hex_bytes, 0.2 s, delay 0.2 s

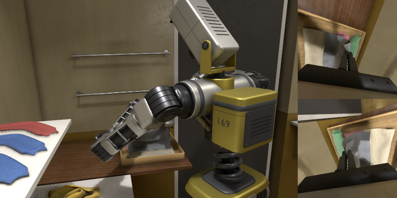R 73 428 1127, -15 79 60, 14 61 -78, 4. L -92 425 1099, -16 79 60, -14 -62 78, 4. Base. Camera 571, -1 23 97, 100 3 0

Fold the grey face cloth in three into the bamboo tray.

7FB7F98857E780E7FAF5F7F780788A8187F37FBF60800800800
